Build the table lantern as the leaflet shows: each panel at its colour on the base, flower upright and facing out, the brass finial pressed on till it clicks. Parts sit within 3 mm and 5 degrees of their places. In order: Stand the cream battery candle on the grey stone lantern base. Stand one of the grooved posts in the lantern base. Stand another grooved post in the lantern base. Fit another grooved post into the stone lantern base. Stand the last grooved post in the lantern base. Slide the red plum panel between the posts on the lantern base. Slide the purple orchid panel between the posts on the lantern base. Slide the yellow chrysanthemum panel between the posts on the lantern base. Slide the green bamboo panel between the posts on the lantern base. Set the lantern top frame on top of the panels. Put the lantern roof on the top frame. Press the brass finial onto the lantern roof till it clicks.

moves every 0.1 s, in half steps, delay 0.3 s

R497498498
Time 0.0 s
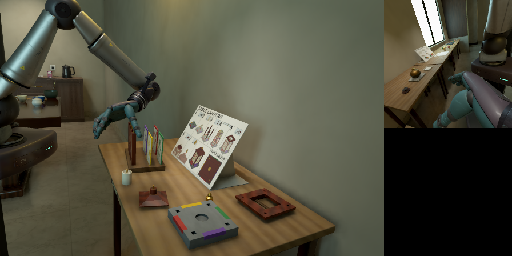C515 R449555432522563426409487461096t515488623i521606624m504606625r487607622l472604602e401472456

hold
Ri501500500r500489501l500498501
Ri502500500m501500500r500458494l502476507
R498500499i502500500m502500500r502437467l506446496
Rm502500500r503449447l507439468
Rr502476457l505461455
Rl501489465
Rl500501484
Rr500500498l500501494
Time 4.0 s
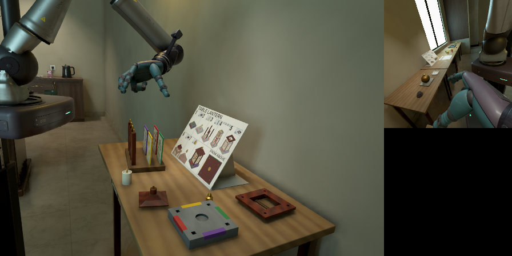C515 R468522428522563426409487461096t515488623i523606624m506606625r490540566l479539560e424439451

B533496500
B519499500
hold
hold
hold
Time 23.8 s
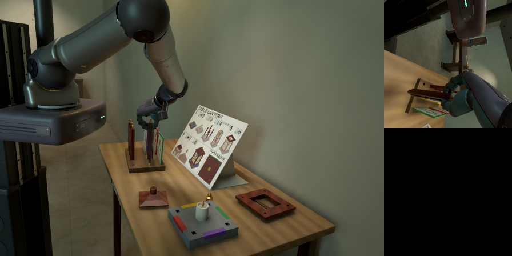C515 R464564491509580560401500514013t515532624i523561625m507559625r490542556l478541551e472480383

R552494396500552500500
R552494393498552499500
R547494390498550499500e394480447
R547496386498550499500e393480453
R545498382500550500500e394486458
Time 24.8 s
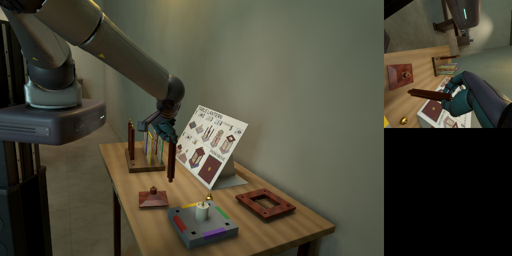C515 R487563448544580541433500574013t515532624i523561625m507559625r490543556l478541551e433475354

R512556461498522499500
R504540482
R501522494
hold
hold
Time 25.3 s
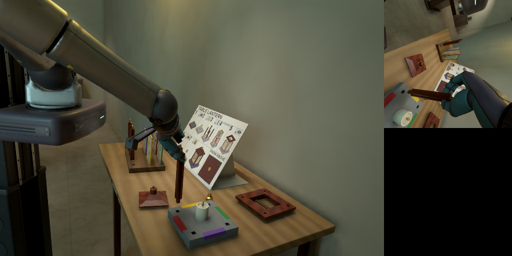C515 R494571429553580529453500588013t515532624i523561625m507559625r490543556l478541551e423479349

hold
hold
hold
R498498503
R497498505
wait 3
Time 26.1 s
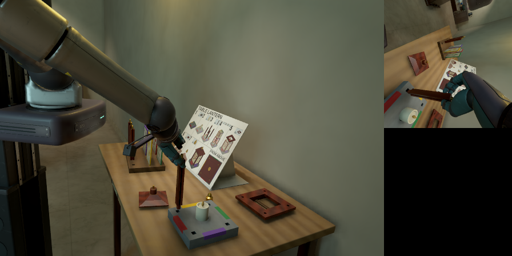C515 R495573428554580527455500589013t515532624i523561625m507559625r490543556l478541551e423481348

hold
R497502501500496500500
R497504501502492501500
R496506500502488501500
R497506498503488499500
R496506500502490501500
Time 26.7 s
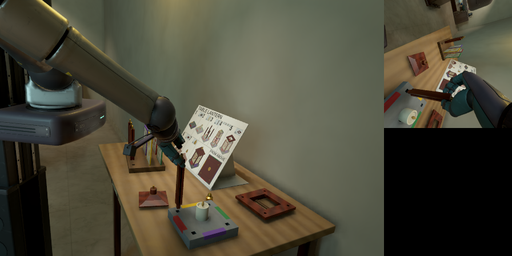C515 R494573429554580527455500589013t515532624i523561625m507559625r490543556l478541551e423481349

R498508499
hold
R499504502
hold
hold
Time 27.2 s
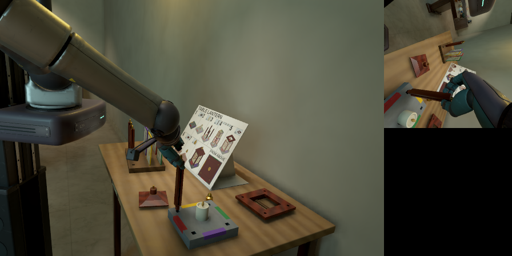C515 R494575429551580532449499586013t515532624i523561625m507559625r490543556l478541551e424484348

hold
R497500501499498497500
hold
R499502502499496497500
R499504502
R499508502
R497512501
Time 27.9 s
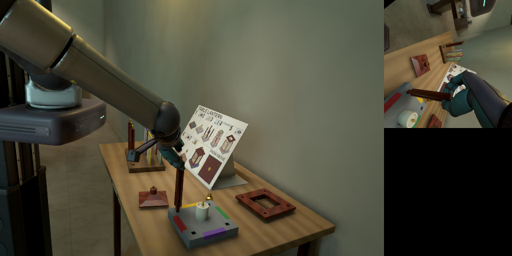C515 R494576429551580532448499586013t515532624i523561625m507559625r490543556l478541551e425484348

R497512501
R497512501
R499512502
R499512502
R499512502
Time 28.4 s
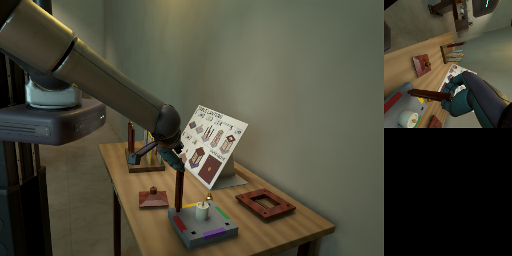C515 R494577429551579533447499585013t515532624i523561625m507559625r490543556l478541551e426486347

R497512501
R497510501
hold
Rt501513497m499492496
hold
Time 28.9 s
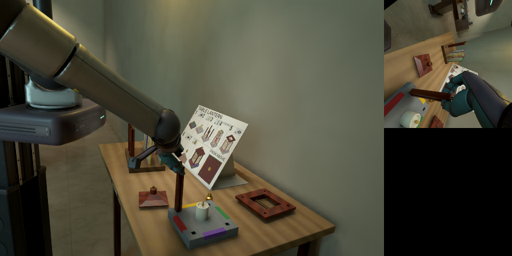C515 R494580429551579533447499585013t515532624i523561625m507559625r490543556l478541551e427488347

hold
Rt501507498i500497499m500496498
R499498502t500500499i500501500m501500500
Rt500498500i500503500m500502500
Rt500496500i500504500m500504500
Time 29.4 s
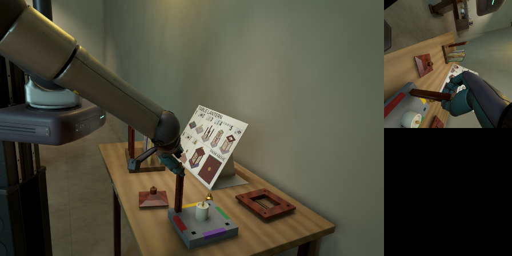C515 R494580429552579533447500585013t515532625i523560625m506559625r490543556l478541551e427488347

Rt500492500i500509500m500511500r500499502l500499501
Ri500507500m500510500r501497503l501497503
Rt500496500m500506500r500498506l501498505
Rr500499504
Rl500500502
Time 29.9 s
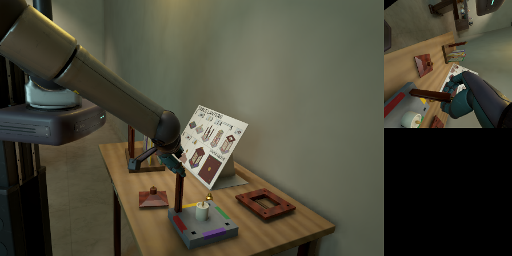C515 R494580429551579533447499585027t515525624i523567625m507567625r490542557l478541552e427488347

Rr500500502l500500502
Rr500500502
Rr500500502
Rr500500502l501500502
Rr500500502
Rr500500502
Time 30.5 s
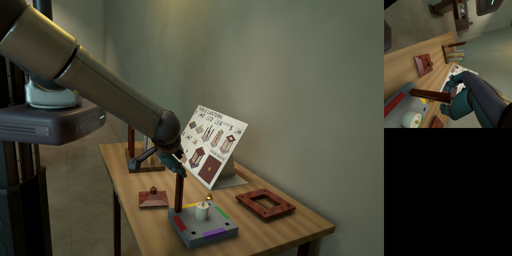C515 R494580429551579533447499585033t515523624i523570625m507570625r490540562l478539557e427488347

Rl500500501
hold
R497494501t500496500i500505500m499504500
R497466501
R497434505
R492404521500492500500
R484392544500482500500
R472406579500472500500e519438530
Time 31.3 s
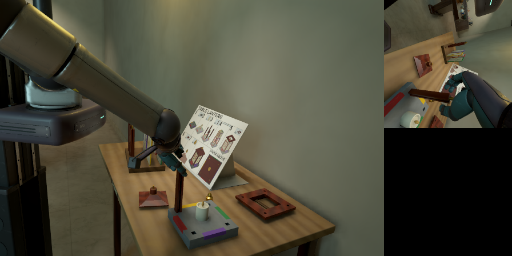C515 R494578429551579533447499585039t515520624i523574625m506574625r490540566l479539560e426487347

R463432606500466500500e547452534
R455458627500460500500
R452478635500458500500
R449488640500454500500
R447494639500454500500
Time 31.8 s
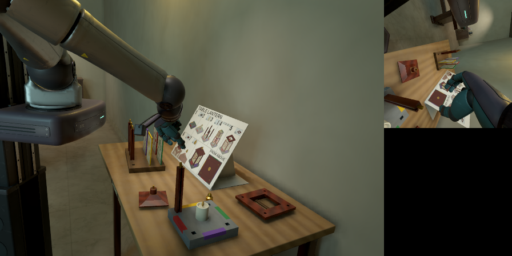C515 R490561441546580539436500577041t515519624i523575625m506574625r490540566l479539560e427475352

R444494640501452498500
R441496638500450500500
R438496635500448500500
R432496632500448500500
R429496630500448500500e610510615
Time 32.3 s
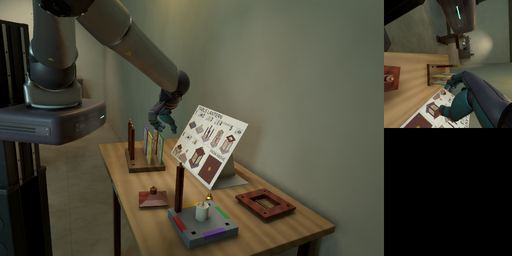C515 R480559469532580551415500553041t515519624i523575625m506574625r490540566l479539560e447474362

R423496629500448500500e602510624
R418496626500450500500e594512633
R414496623500450500500e584516639
R410496619500452500500e573516644
R407498617500452500500e562518651
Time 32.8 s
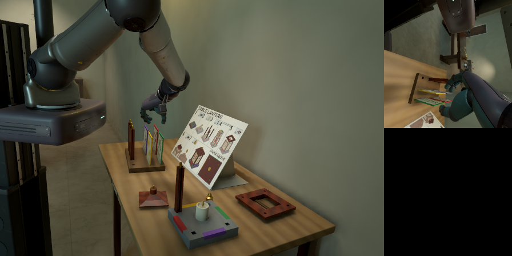C515 R466558495512580559402500521041t515519624i523575625m506574625r490540566l479539560e470476382

R404504614500456500500e551522654
R404514610502458501500e541530655
R414532597503464499500e531542648
R427548580501468498500
R450560554501476498500
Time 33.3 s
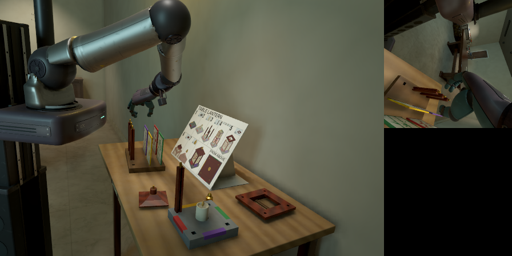C515 R448558518493580559401500488041t515519624i523575625m506574625r490540566l479539560e484479411

R469560530500484500500
R485544512
hold
hold
hold
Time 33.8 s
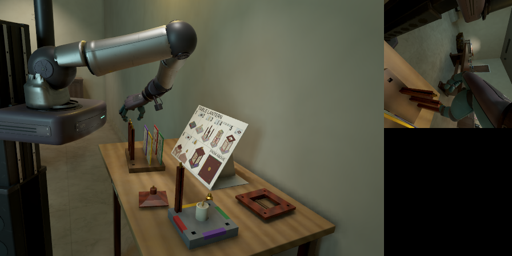C515 R436568532482580557405500470041t515519624i523575625m506574625r490540566l479539560e488487434

hold
hold
hold
hold
R499498494
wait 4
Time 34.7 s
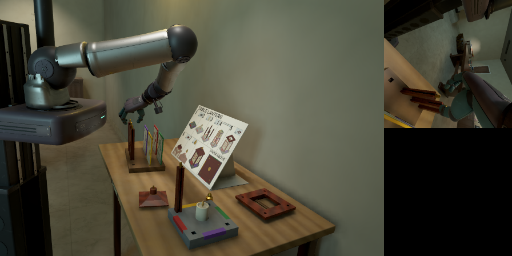C515 R435570532482580557405500470041t515519624i523575625m506574625r490540566l479539560e489490436

R498518499t500506500i500496500m500495500
R500538500500498500500
R500556500t500506500i500496500m500495500
R498560499t500505500i500496500m500495500
R498550496t500504500i500496500m500495500
R498536496t500504500i500496500m500495500
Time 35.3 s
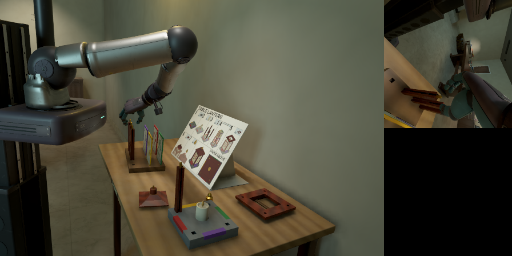C515 R436572531482580557405500470033t515523624i523572625m506571625r490540566l479539560e489491436

R499522497t500504500i500496500m500495500
R498512499t500504500i500496500m500495500
Rt500504500i500496500m500495500
Rt500505500i500496500m500495500
Rt500499500i500496500m501500500
